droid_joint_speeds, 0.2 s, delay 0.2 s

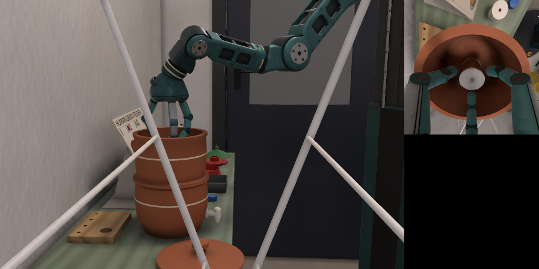R joints -5 35 69 -25 -72 -139, 621 2 239, 0 0 -100, -82 57 0, 62, tips 0 -39 152, 34 20 153, -34 20 153. Torso joints 831. Base. Camera 857 1001 418, -30 -94 -17, -95 31 -1

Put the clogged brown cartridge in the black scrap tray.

[0.00, 0.00, -0.03, -0.01, 0.03, 0.02, 0.58, 0.000, 0.000, 0.000, 0.000, 0.000, 0.000, 0.000, 0.000, 0.000, 0.000, 0.000, 0.000, 0.00]
